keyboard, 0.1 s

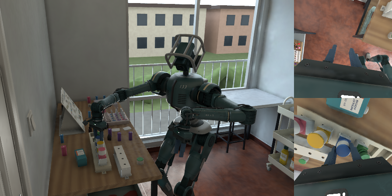R -298 733 1368, 0 100 0, -81 0 58, 40. L 167 657 1080, -16 97 -21, -39 13 91, 40. Base. Camera 853, 0 32 95, 100 -1 0

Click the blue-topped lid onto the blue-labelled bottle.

R> r2 x15
